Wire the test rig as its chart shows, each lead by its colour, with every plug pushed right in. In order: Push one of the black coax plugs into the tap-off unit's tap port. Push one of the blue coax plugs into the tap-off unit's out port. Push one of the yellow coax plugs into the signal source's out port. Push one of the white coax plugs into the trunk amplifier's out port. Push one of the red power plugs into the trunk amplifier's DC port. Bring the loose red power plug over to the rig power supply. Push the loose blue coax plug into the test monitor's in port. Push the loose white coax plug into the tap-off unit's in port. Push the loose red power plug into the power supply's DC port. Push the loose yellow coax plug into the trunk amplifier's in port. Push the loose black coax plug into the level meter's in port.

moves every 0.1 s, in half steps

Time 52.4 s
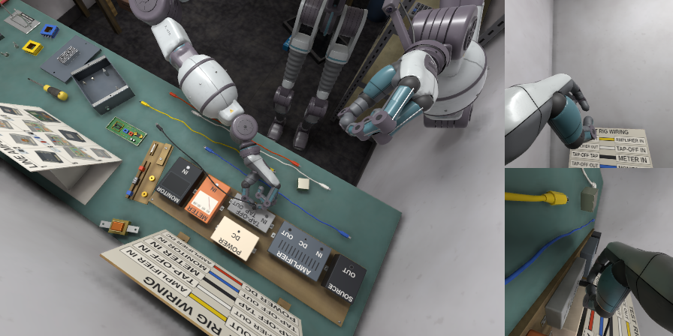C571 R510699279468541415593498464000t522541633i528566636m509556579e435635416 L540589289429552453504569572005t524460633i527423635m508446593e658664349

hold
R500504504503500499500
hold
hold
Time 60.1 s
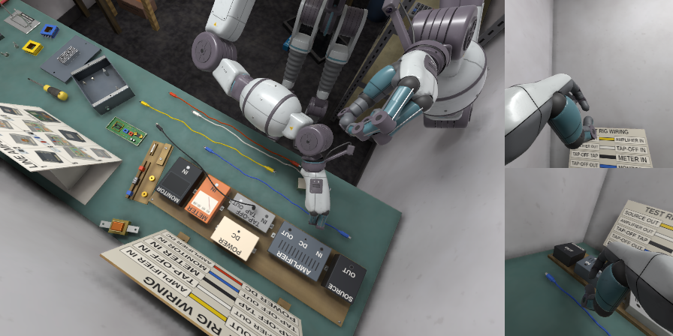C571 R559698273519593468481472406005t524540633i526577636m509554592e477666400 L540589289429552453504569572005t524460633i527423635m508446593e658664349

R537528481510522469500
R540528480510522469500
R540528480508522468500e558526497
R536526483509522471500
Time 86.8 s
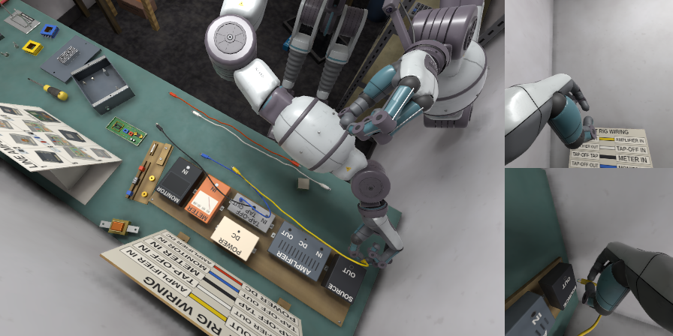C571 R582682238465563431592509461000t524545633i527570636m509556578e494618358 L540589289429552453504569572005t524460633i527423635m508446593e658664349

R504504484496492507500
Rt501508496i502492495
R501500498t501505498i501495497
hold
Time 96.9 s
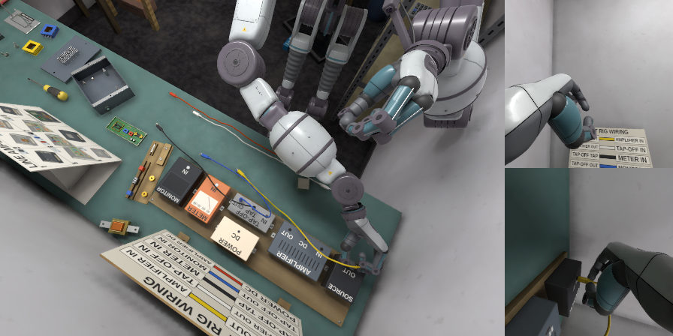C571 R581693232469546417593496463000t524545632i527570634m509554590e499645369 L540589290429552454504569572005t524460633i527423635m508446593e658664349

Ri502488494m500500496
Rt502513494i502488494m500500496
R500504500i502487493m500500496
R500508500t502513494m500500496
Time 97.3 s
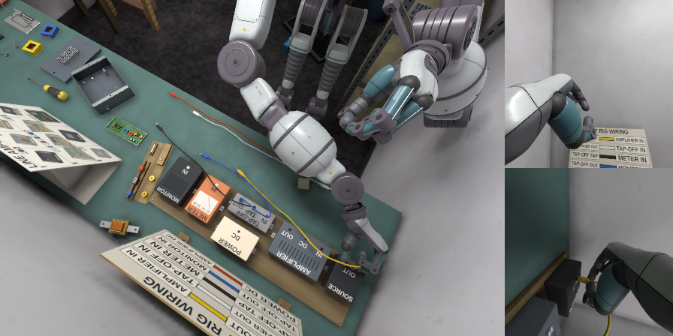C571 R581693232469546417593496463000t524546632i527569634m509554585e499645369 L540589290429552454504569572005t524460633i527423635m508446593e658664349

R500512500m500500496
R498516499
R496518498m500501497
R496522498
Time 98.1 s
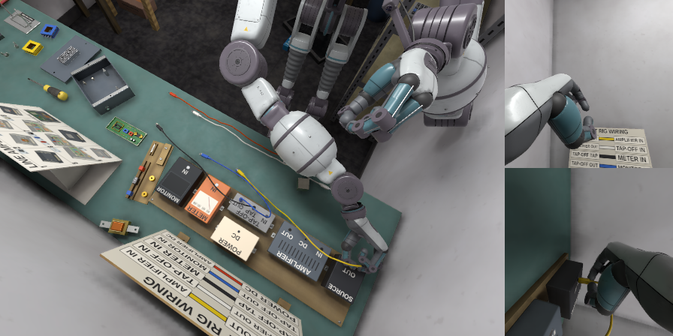C571 R581695233470546417593495464000t520547631i527570634m509556579e500646370 L540589290429552453504569572005t524460633i527423635m508446593e658664349

R495534497
R495532497
R496524498
R494514499
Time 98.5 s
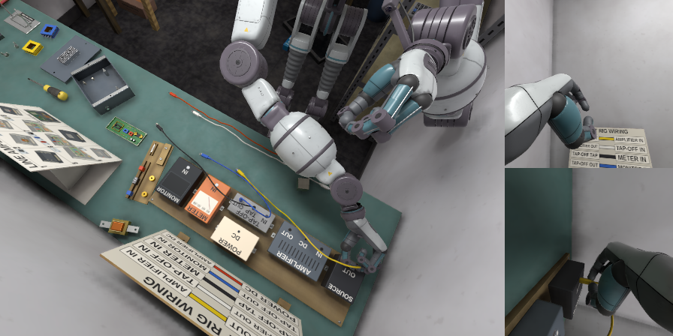C571 R581696232470546417593495464000t519546631i527570634m509556578e501646370 L540589290429552454504569572005t524460633i527423635m508446593e658665349

R496506500
R496502498e494494499
R496500498
hold
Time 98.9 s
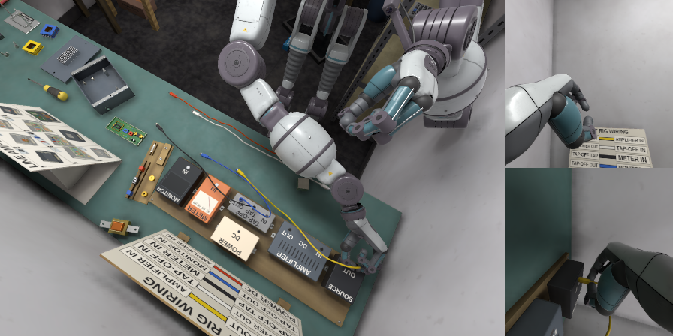C571 R581695232469546417593496463000t521546632i528570634m509556578e499645369 L540589290429552454504569572005t524460633i527423635m508446593e658664349

R497502501
R497502501500500500500
hold
hold
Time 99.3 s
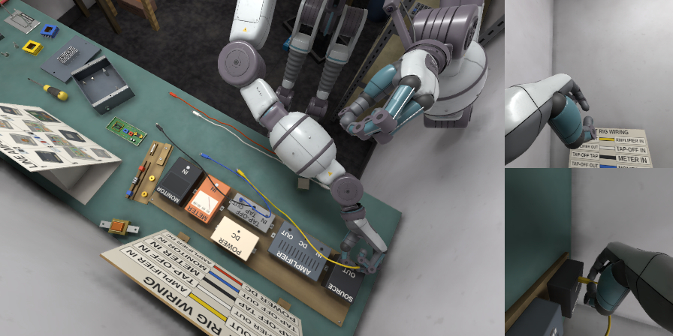C571 R581695232469546417593496463000t522546632i528570634m509556578e499645369 L540589290429552453504569572005t524460633i527423635m508446593e658664349

hold
Ri502486493
Rt504509495i502490495m500500503
Rt503501499i500499499m500498508
Rt502495501i499506501m500499509
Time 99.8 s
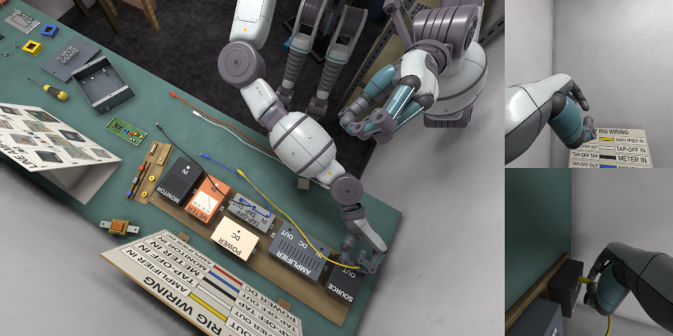C571 R581695232469546417593496463000t522545632i527570635m509555582e499645369 L540589290429552453504569572005t524460633i527423635m508446593e658664349

Rt502494501i499507501m500500508
R500502500i499506501m500501508
Rt501497501
Ri500501500
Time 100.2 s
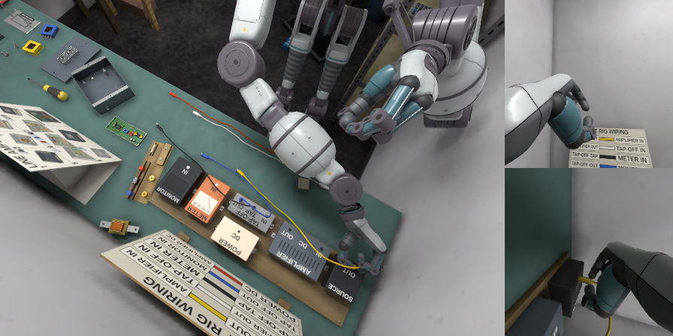C571 R580695232469546417593496463006t524540633i526577636m509555592e499644369 L540589290429552453504569572005t524460633i527423635m508446593e658664349

Rt500501500i500499500
Rt500501500
R501500503
R504496509
R507492517
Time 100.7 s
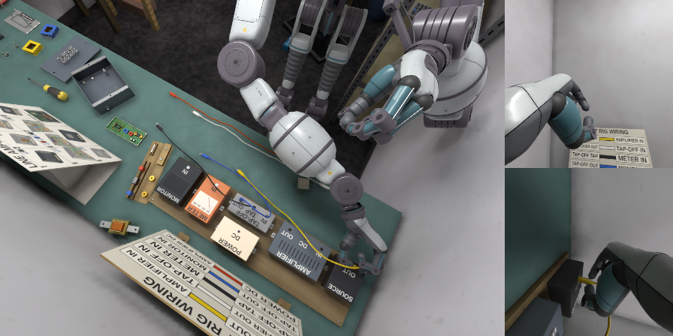C571 R581694233469546417593496463005t524540633i526577636m509555593e499645369 L540589290429552454504569572005t524460633i527423635m508446593e658664349

R511484531
R514478542
R517470550502502496500
R515468553504504493500
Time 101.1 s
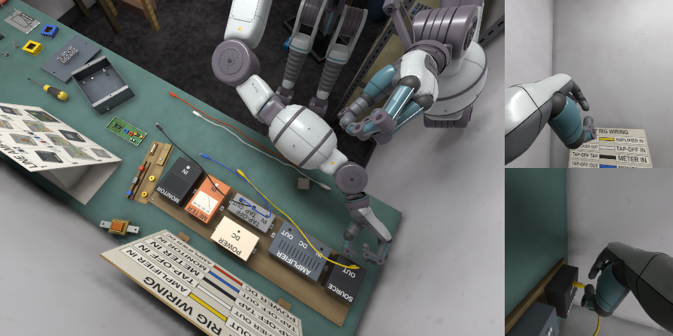C571 R583690241469547417593495463005t524540633i526577636m509555593e494646372 L540589290429552454504569572005t524460633i527423635m508446593e658664349

R507470551507508488500
R501476548511512483500
R492484541515516476500
R487490536515518472500
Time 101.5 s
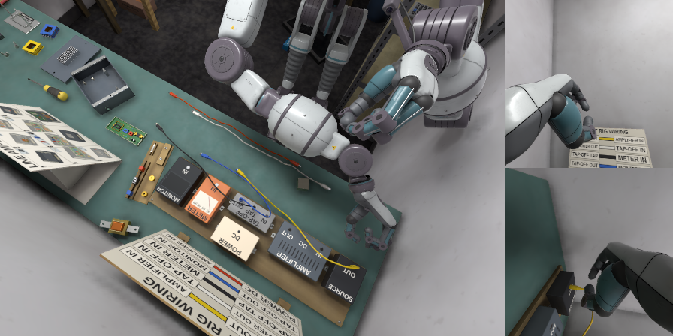C571 R584685251469556423589488456005t524540633i526577636m509555593e490649376 L540589290429552454504569572005t524460633i527423635m508446593e658664349

R483498536516518470500e484522526
R481498535518518471500e482522525
R479496534519520469500e486522526
R481500535519520469500
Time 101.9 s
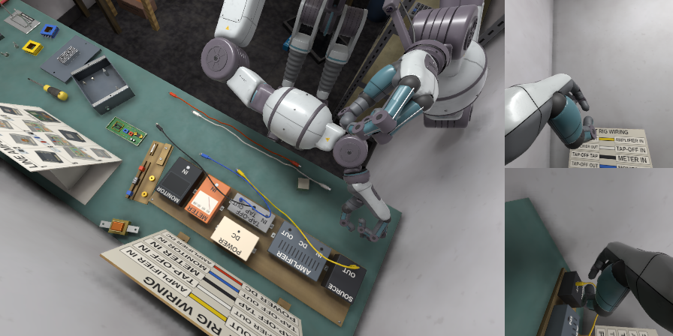C571 R580685259474571435578476442005t524540633i526577636m509555593e486653381 L540589290429552454504569572005t524460633i527423635m508446593e658664349

R482496534516520470500
R483498536517518468500
R481500535519518469500
R479498534518520471500
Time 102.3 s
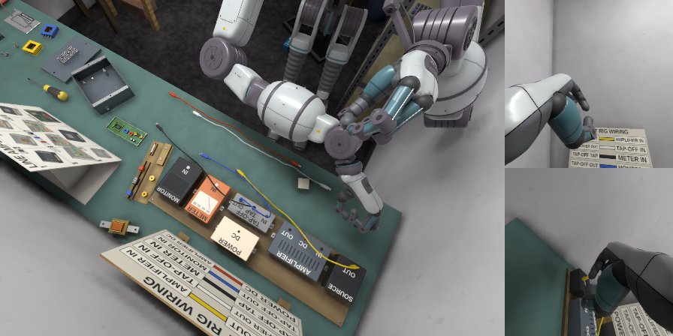C571 R577685266483584448564469429005t524540633i526577636m509555593e484659388 L540589290429552454504569572005t524460633i527423635m508446593e658664349

R479500534518520471500
R479502534518520471500
R479504536519518469500
R479512539517518468500
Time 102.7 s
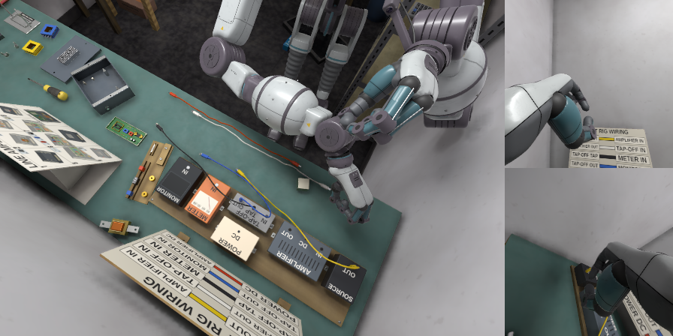C571 R573685274495592461546467418005t524540633i526577636m509555593e482665395 L540589290429552454504569572005t524460633i527423635m508446593e658664349

R477522540516520470500e489532546
R477530542518520471500
R475538543519518469500
R474544545519518469500
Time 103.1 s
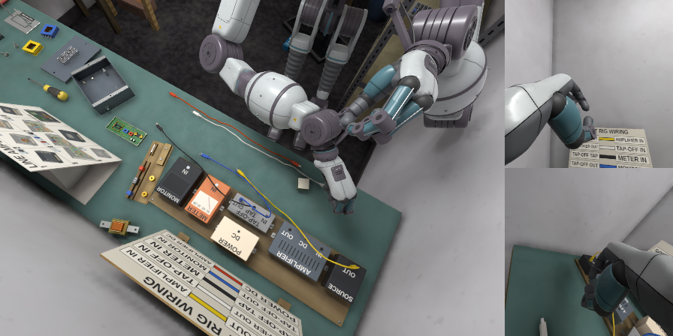C571 R569691283511595472528470409005t524540633i526577636m509555593e480672405 L540589290429552454504569572005t524460633i527423635m508446593e658664349

R474546545518520471500
R475544543518520471500
R476546546519518469500
R476546546517518468500
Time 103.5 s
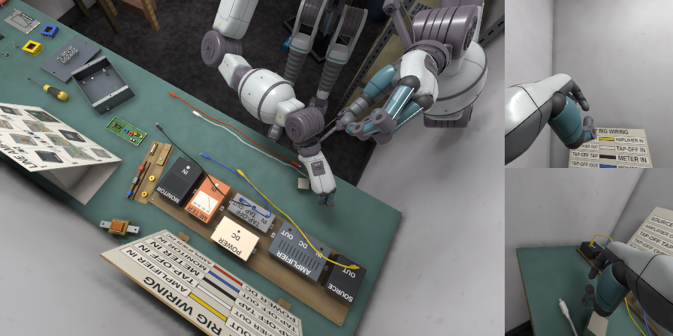C571 R565699293529594482509478403005t524540633i526577636m509555593e479679418 L540589290429552454504569572005t524460633i527423635m508446593e658664349

R477542542515518472500
R479536534514516478500
R487526525511510483500
R492518516507506488500
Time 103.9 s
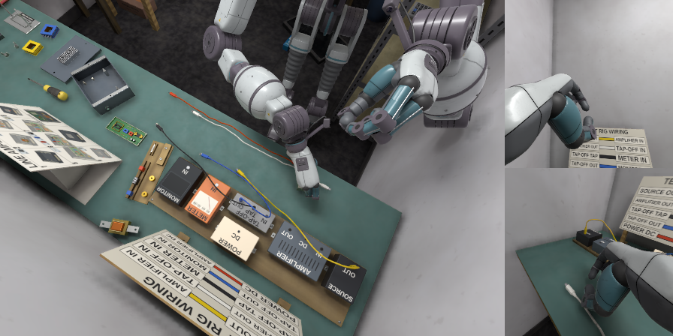C571 R561706300543590487496488401005t524540633i526577636m509555593e479683429 L540589290429552454504569572005t524460633i527423635m508446593e658664349

R495510509
R496504503
hold
hold
hold
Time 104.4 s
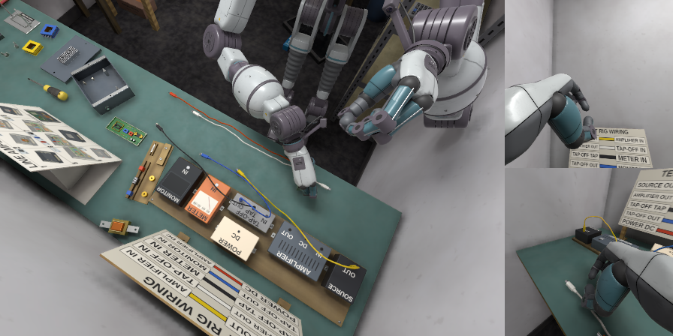C571 R560708301545589488494489401005t524540633i526577636m509555593e479684431 L540589290429552454504569572005t524460633i527423635m508446593e658664349

R512504499502502501500t500497500i500503500e504500493
R522510501504502500500e515504490
R538520500507502499500t500497500e530510486
R547530500507502499500e539512487
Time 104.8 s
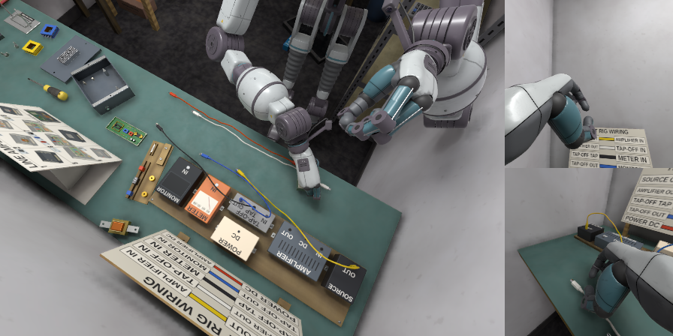C571 R566711302545589490493493401010t524537634i526579636m509555593e482685430 L540589290429552453504569572005t524460633i527423635m508446593e658664349

R546532499506500501500e538512488
R532532499504500500500e531510494
R519524499e517508498
R507518499e508504502
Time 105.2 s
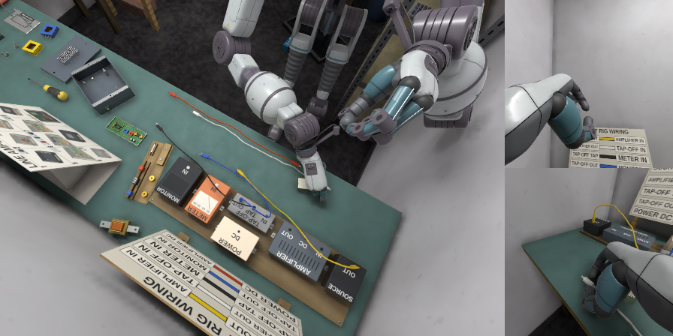C571 R572716301545589493493495400010t524537633i526579636m509555593e488687428 L540589290429552454504569572005t524460633i527423635m508446593e658664349

R502508501e504502502
Re501500503
hold
Rt499499501
hold
Rt499504501i500496500
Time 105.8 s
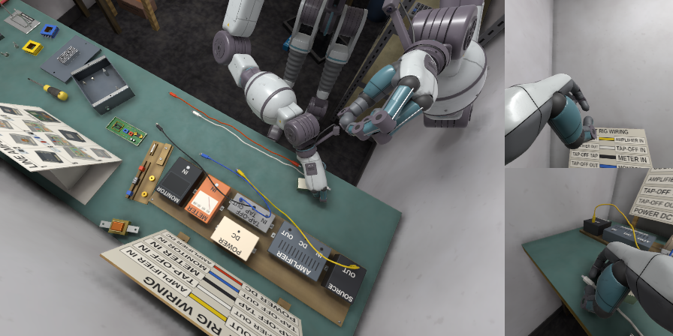C571 R572717302545589493493495400009t525537633i526579636m509555593e488687428 L540589290429552454504569572005t524460633i527423635m508446593e658664349

Ri500495500
Ri500494500
Rt500503500i501494500
Rt499502500i501494499
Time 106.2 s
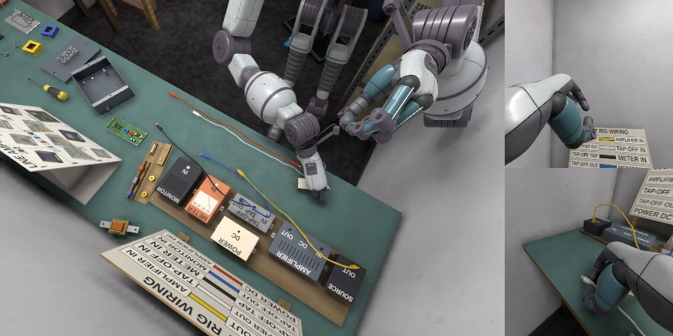C571 R572716302545589493493495400003t525541633i527574636m509555593e488687428 L540589290429552454504569572005t524460633i527423635m508446593e658664349

Rt499499500i500498499
Rt500502498i501497497m500499497
Rt500506497i501494496m500499496
Rt500507497
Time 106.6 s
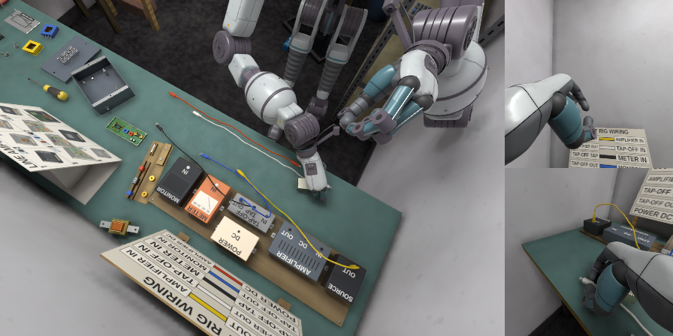C571 R572717302545589493493495400000t525542632i527570634m509554591e488687428 L540589290429552454504569572005t524460633i527423635m508446593e658664349

Rt500508498i501493498m500500496
Rm500500496
Rm500500496
Rt501508497i501493497m500500496
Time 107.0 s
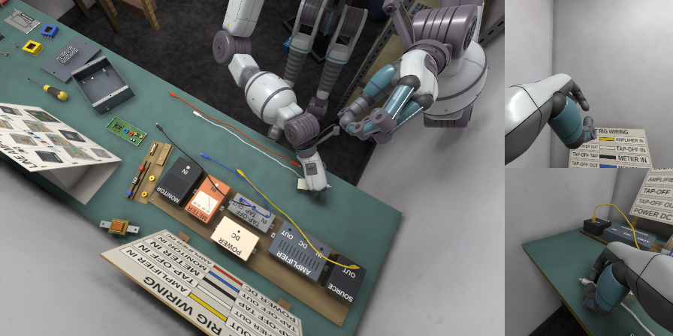C571 R572717302545589492493495400000t524543632i527570635m509554586e488687428 L540589290429552454504569572005t524460633i527423635m508446593e658664349

R500502500t501510496i501491496m500500496
R500496500499500502500t501511496i502490495m500500496
R500488500498498504500m500500496
R501472498496494507500i502490495m500501497
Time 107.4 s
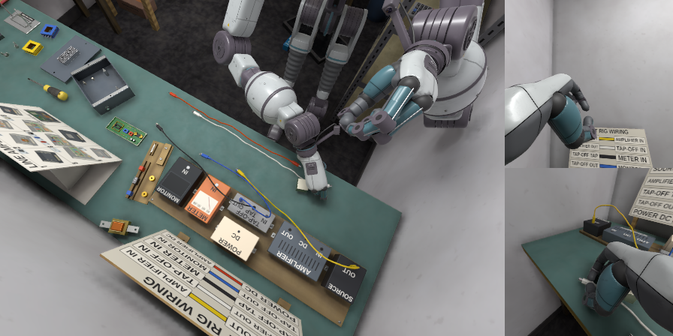C571 R572716302544589492493494400000t524544632i527569635m509554581e488687428 L540589290429552454504569572005t524460633i527423635m508446593e658664349

R498458495494490511500t501506498i501494497m500501498
R496446491493486517500t501504499i501495498m500501498
R492440489490482522500t501505498m500501499
R488438484489480526500i501494497
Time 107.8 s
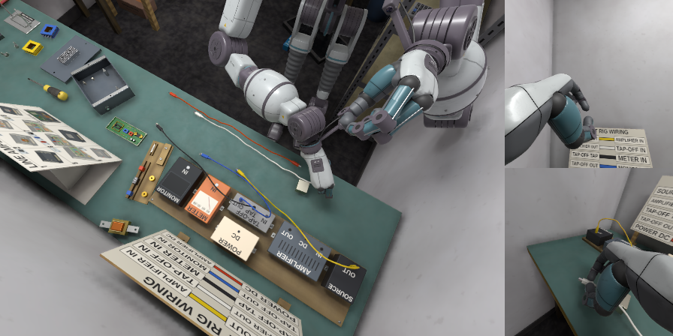C571 R571706300535593490503489401000t524544633i527569636m509556578e484683422 L540589290429552453504569572005t524460633i527423635m508446593e658664349

R486440484488478527500i501495498
R484440483488476527500e459454449
R484440483488476527500e458450451
R484444483488476527500i501494497
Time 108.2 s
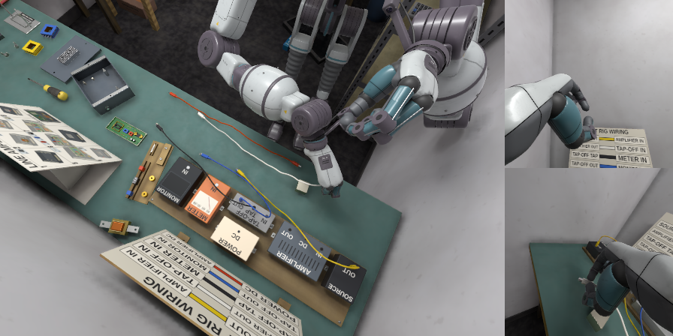C571 R567694296518597486522482404000t524544633i528569636m509556578e477674412 L540589290429552453504569572005t524460633i527423635m508446593e658664349

R485448481488476527500i500495497
R482460479488476527500
R480468478486476526500i501495497
R476480476486478526500
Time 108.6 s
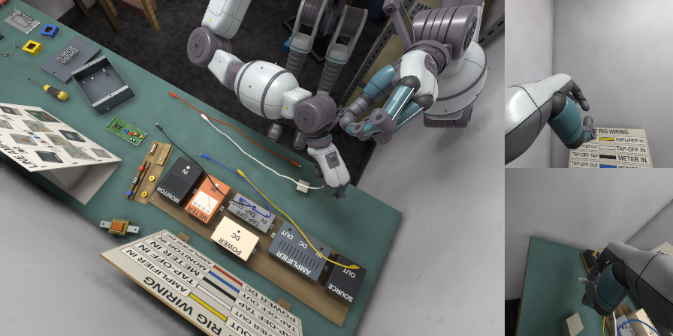C571 R563685292502597478541479411000t524544633i527569636m509556578e471665404 L540589290429552453504569572005t524460633i527423635m508446593e658664349

R477486474488478527500
R476490473488476527500
R477492474488476527500
R476494476486476526500
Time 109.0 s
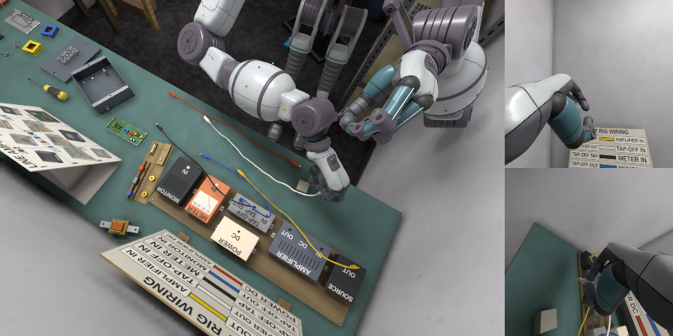C571 R557683286488594467559481422000t524544633i527569636m509556578e465657399 L540589290429552453504569572005t524460633i527423635m508446593e658664349

R475494475486478526500
R473492474486478526500
R475492475488476527500
R476494476488476527500
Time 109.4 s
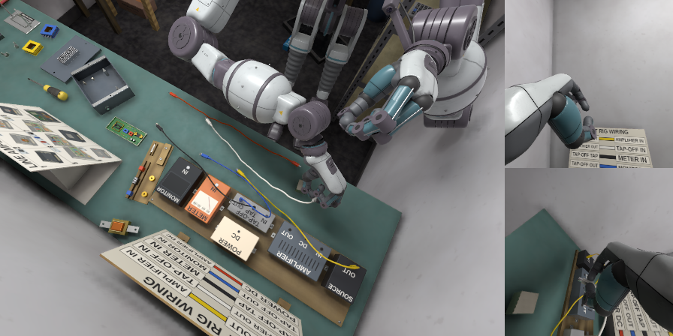C571 R552681281477586455574486434000t524544633i527569636m509556578e461650396 L540589290429552453504569572005t524460633i527423635m508446593e658664349

R473494474487478529500
R472500472488478527500t502505498
R471500469486476526500e478458486
R469508465486476526500
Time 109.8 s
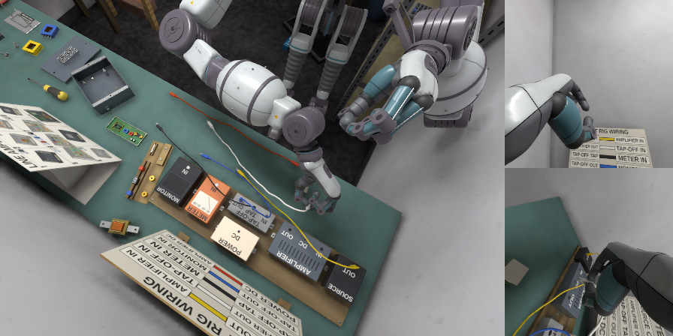C571 R546680274469576443586496448000t525543633i527569636m509556578e457642394 L540589290429552453504569572005t524460633i527423635m508446593e658664349

R464516461488478527500
R465520459489480526500
R470518463489482521500
R478514473492486514500
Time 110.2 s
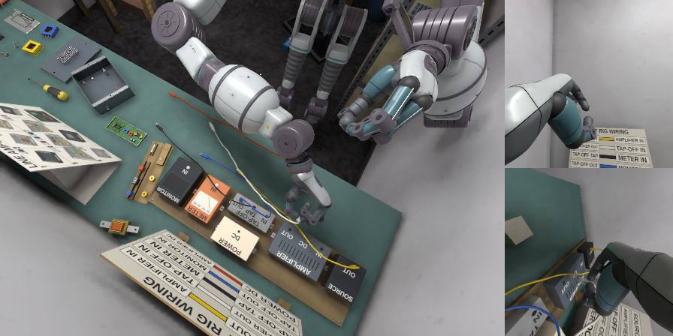C571 R539683266465564432592508461000t525543633i527569636m509556578e455637391 L540589289429552453504569572005t524460633i527423635m508446593e658664349

R486510484495490509500
R493502492
hold
R500500500
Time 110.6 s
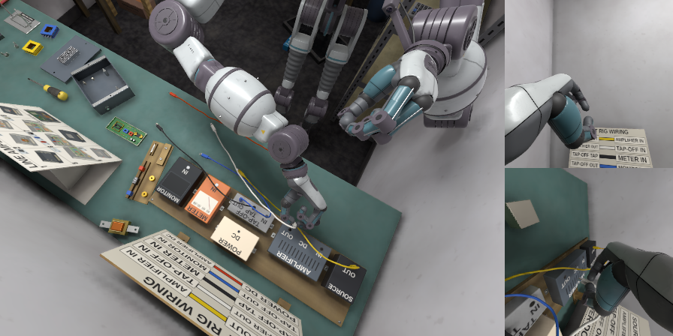C571 R537684263466562429593511465000t525543633i527569636m509556578e454635391 L540589290429552454504569572005t524460633i527423635m508446593e658664349

hold
hold
R500500500499500502500
hold
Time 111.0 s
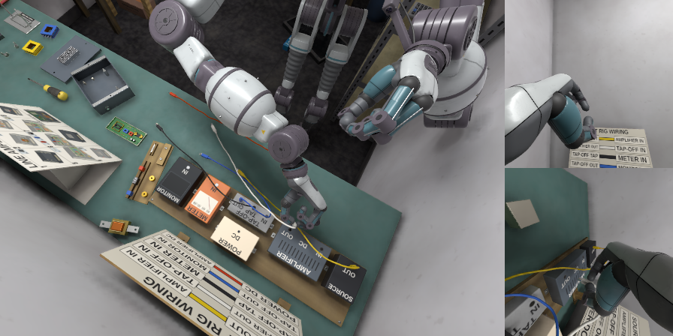C571 R537684263466561429593511465000t525543633i527569636m509556578e454635391 L540589290429552454504569572005t524460633i527423635m508446593e658664349

R500502500
R500514500495500504500
R500526500492498507500
R502540501488498510500t502506497
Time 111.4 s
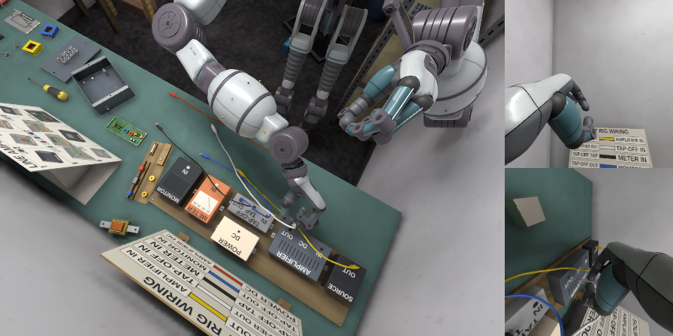C571 R537688263464557426593513465000t525543633i527569636m509556578e455638392 L540589290429553454504569572005t524460633i527423635m508446593e658664349

R500538496487496511500
R501534494491498509500
R500516491t501505498
hold
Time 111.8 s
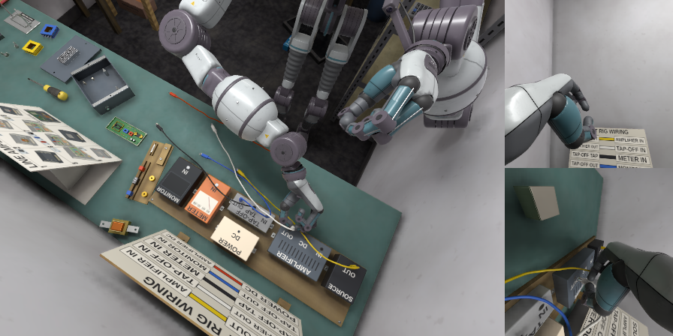C571 R537693262463552423593515465000t526543633i527569636m509556578e458643393 L540589290429552454504569572005t524460633i527423635m508446593e658664349

hold
hold
hold
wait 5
R497510496
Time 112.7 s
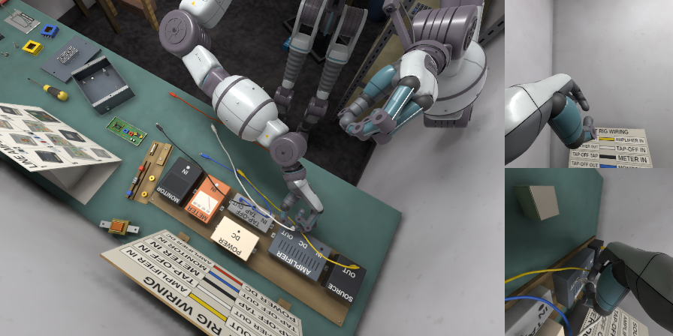C571 R537693262463552423593515465000t526543633i527569636m509556578e458643393 L540589290429552454504569572005t524460633i527423635m508446593e658664349

R497518494
R498518490
R499512488t499506498i501494497
R501508489
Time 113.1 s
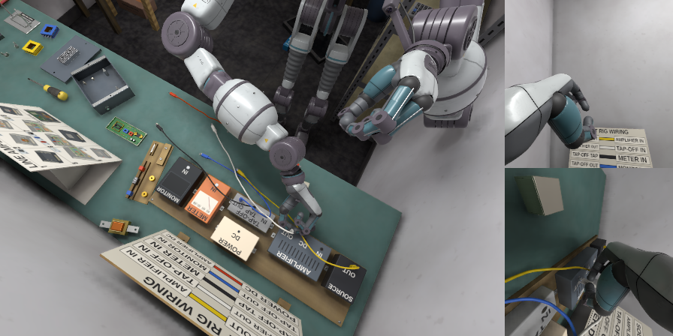C571 R537696259463552423593515465000t525543633i527569636m509556578e459644393 L540589290429552453504569572005t524460633i527423635m508446593e658664349

R502508492497500501500
R502506492494500499500
R499506493491500500500
R499506497482500500500t501507497i501492496
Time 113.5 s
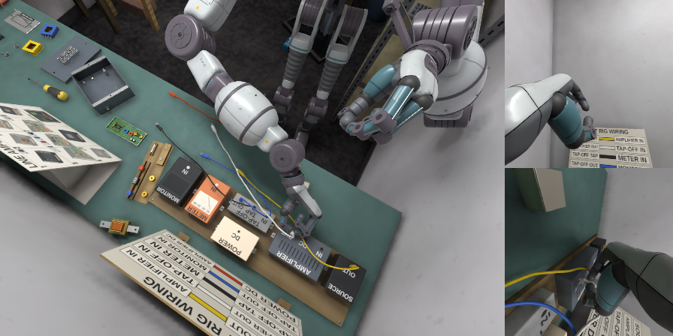C571 R537697258463548421593513465000t524544633i527569636m509556578e461646393 L540589290429552454504569572005t524460633i527423635m508446593e658664349

R500506500473500499500t502508497i502491496
R502508505471500498500t502510496i502490495
R499506506472498501500t502511495i502489494
R499506506475498500500t502513495i502488493
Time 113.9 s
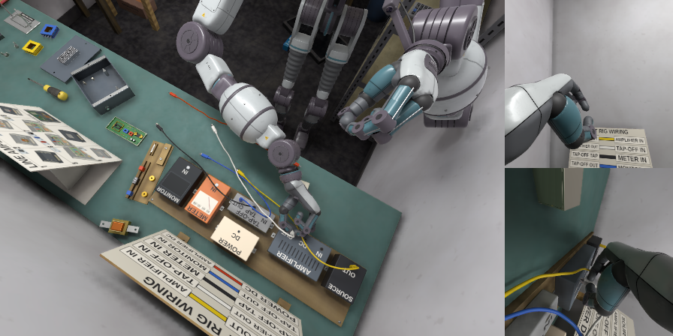C571 R537697258464533413593506464000t523544633i527569636m509556578e465659403 L540589290429552454504569572005t524460633i527423635m508446593e658664349

R501506507475500500500t503513494i503487492
R501506507469500499500
R501510512463498501500t503513494e583602583
R498514512474498502500e566576567
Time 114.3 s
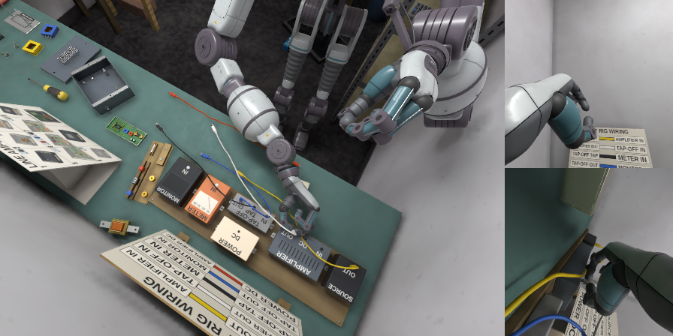C571 R538696259465515408593497464000t522545633i533567636m509556578e475675415 L540589290429552454504569572005t524460633i527423635m508446593e658664349

R496512512487500502500e537540538
R495512509e515518519
R495512509500502500500
R495508509514500496500
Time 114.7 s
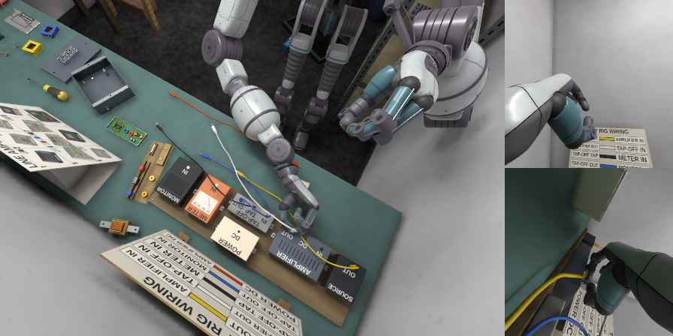C571 R538696260464513407593496464000t522545633i533568636m509556578e480680419 L540589289429552454504569572005t524460633i527423635m508446593e658664349

R495508509525500491500
R492508507524500493500
hold
hold
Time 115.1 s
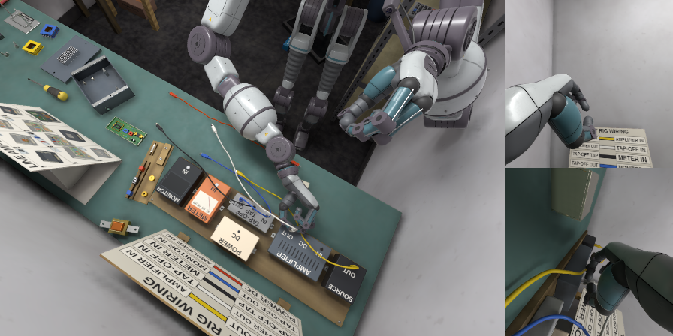C571 R537697261465525410593496463000t522546633i534569637m509556578e470670413 L540589289429552454504569572005t524460633i527423635m508446593e658664349

hold
hold
R493508505t504511494i496487492
R490506506t504509495i496489494
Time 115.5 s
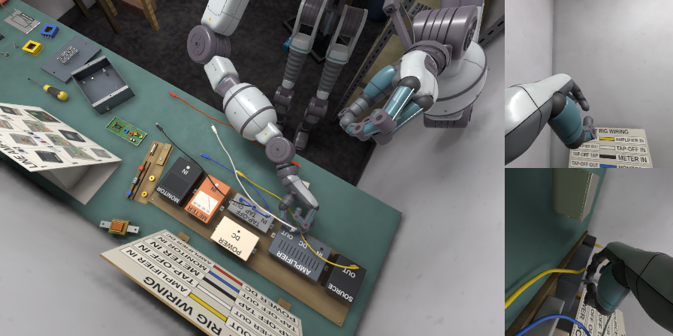C571 R537697261465526410593496463000t521545633i529569636m509556578e470670413 L540589290429552454504569572005t524460633i527423635m508446593e658664349

R488502505t504508496i498490495
R491498500t504507497i502490495
Ri501491495
Rt502506497
